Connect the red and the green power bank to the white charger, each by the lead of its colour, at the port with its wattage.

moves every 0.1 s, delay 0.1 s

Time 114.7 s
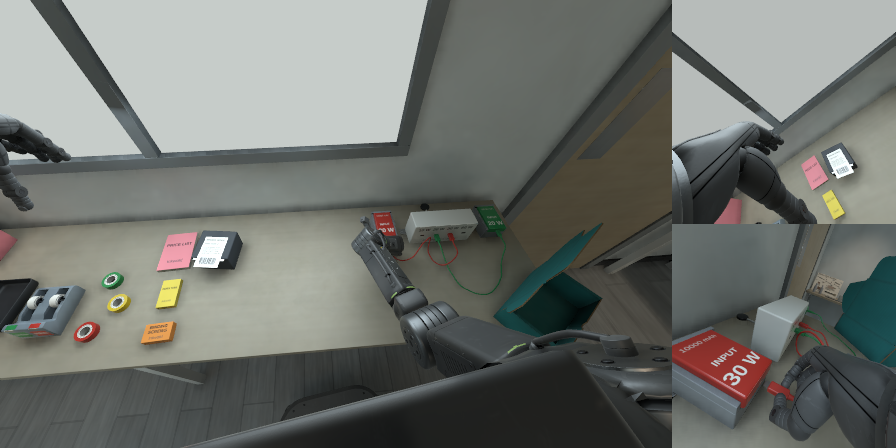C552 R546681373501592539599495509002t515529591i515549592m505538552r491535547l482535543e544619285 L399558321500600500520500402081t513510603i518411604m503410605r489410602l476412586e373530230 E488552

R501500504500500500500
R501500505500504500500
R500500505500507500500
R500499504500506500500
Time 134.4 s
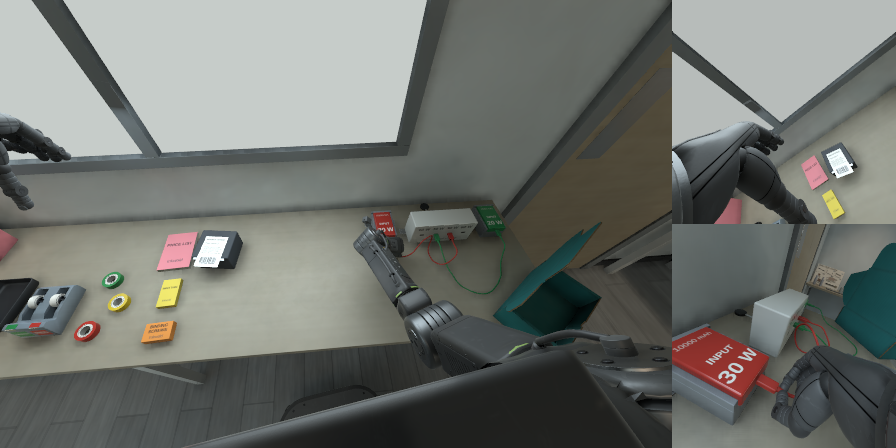C552 R546682373497592540600500507000t515533590i516544592m505537553r492535548l482535543e546619286 L399557321500600500520500402081t513510603i518411604m503410605r489410602l476412586e373530232 E488552

R500499507
Rt505525479
hold
hold
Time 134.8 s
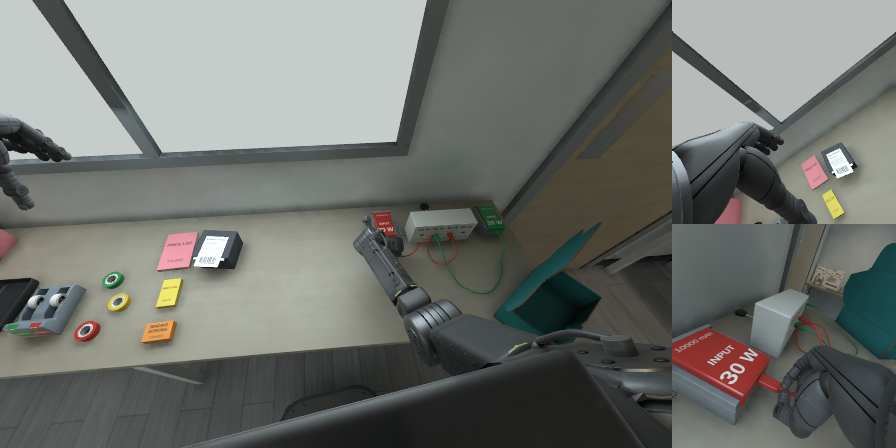C552 R545682374497592540600500507000t514534588i516545591m505538553r492536547l482535543e546619287 L399557321500600500520500402081t513510603i518411604m503410605r489410602l476412586e373530232 E488552

hold
R501500501t506523483i507475477
R501499497t504513492i504485488m500499503r500499501l501499502
R501500496t501498501i500502498m500498506r500499505l501498505
Rt501489502i499512500m500499506r500499507
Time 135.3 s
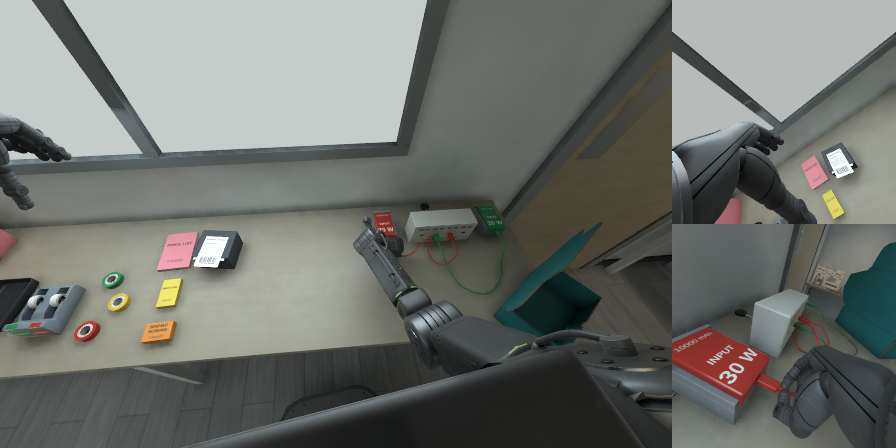C552 R545682373497592540600500507000t514534588i516545591m505537553r492535547l482535543e546620285 L399557321500600500520500402081t513510603i518411604m503410605r489410602l476412586e373530231 E488552

Rt500487503i498513500r500499506
Rt500487503i498511501m500500502
Rt500495500i499504500m500500504l500500501
Rt500500499i500500501r500500501l500500501
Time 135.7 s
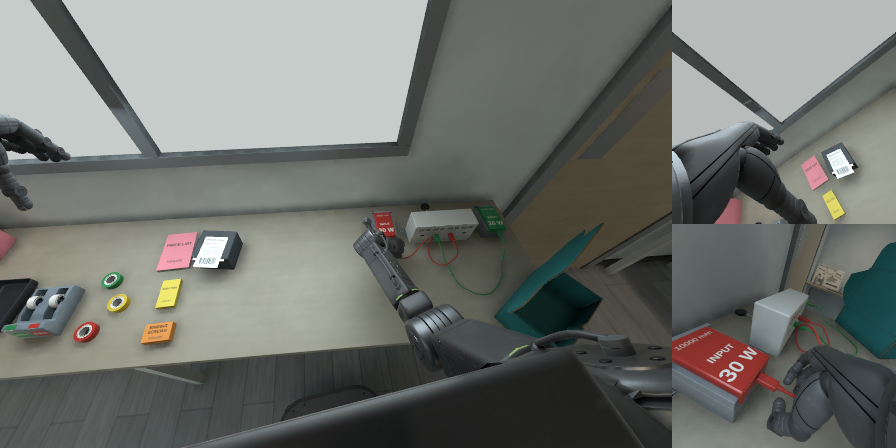C552 R545682371497592540600500508012t514522591i514557591m505536559r492534554l482533548e546620283 L399557321500600500520500402081t513510603i518411604m503410605r489410602l476412586e373530230 E488552

Rt500502499i500498500l500500502
Ri500499500
R501499500
hold
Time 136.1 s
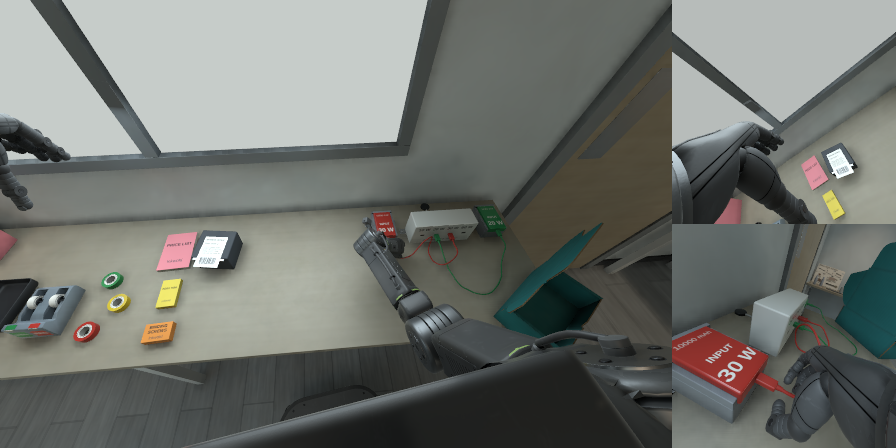C552 R545682372497592540600500508012t514522590i514557592m505536562r492534555l482533550e546620283 L399557321500600500520500402081t513510603i518411604m503410605r489410602l476412586e373530230 E488552

hold
R501489492499499501500t499494500i499506500
R501478485497498501500t498488501i499511500
R500465474495493501500t499484505i499516505e508512467
R500459464492487501500t499484510i499517512e493514453
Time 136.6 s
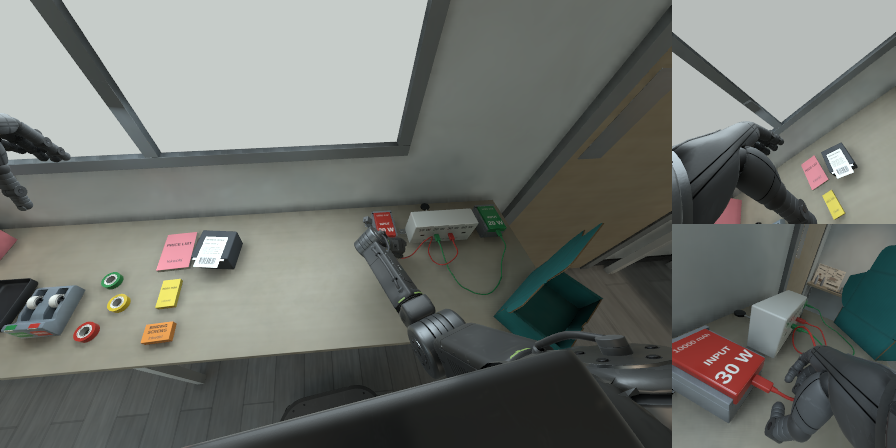C552 R546679369496592538600501509020t513517591i514562592m505536562r492534555l482533550e548621280 L399557321500600500520500402081t513510603i518411604m503410605r489410602l476412586e373530230 E488552

R504459457491483501500t500484512i499518512e481513444
R509463453491481501500t501484508i500514506e475509443
R512470452491480500500i501508500e480505447
R514476451491480500500t500494500e485501451
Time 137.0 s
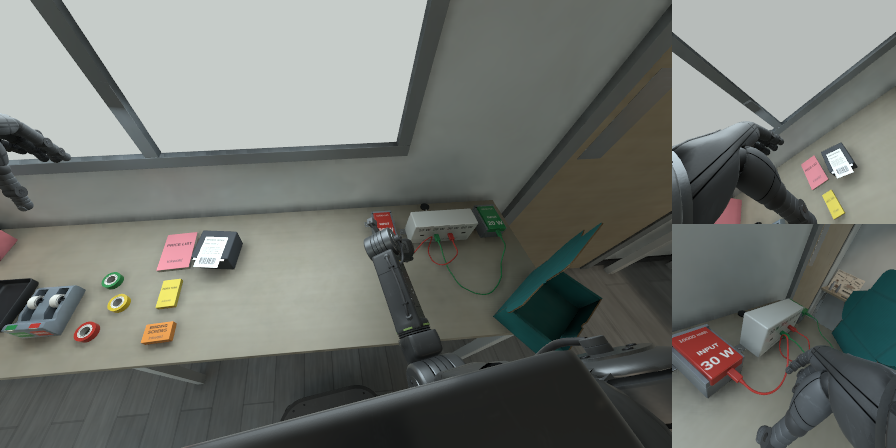C552 R546665355488595527596505527052t513496604i512586604m505536562r492534555l482533550e543626262 L399558321500600500520500402081t513510603i518411604m503410605r489410602l476412586e373530231 E488552

R516482452492480501500i500502500e491499454
R518486452492480501500t499499499e496498456
R520490452493479501500t500499500e504497458
R522493453493479501500e510495460
